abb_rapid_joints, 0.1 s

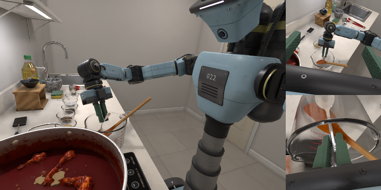R joints 71 24 -60 69 -86 96 106, 517 -98 106, -21 43 -87, -90 -44 0, 10. L joints 82 38 -12 119 -85 88 17, 361 142 525, 48 -82 -29, -87 -49 -6, 110. Torso joints 330. Camera 579 436 395, -37 -87 -32, -93 36 9
T_ROB_R: MoveAbsJ [70.8,23.8,-59.8,69.1,-86.4,96.1,106.4], vmax, fine, tool0;
T_ROB_R: g_MoveTo 9.9;
T_ROB_L: MoveAbsJ [82.1,37.9,-12.3,118.8,-84.8,88.0,16.9], vmax, fine, tool0;
T_ROB_L: g_MoveTo 110.0;
Set_torso [330.2];

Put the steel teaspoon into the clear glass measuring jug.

T_ROB_R: MoveAbsJ [70.8,23.7,-59.8,69.0,-86.4,96.1,106.4], vmax, fine, tool0;
T_ROB_R: g_MoveTo 0.5;
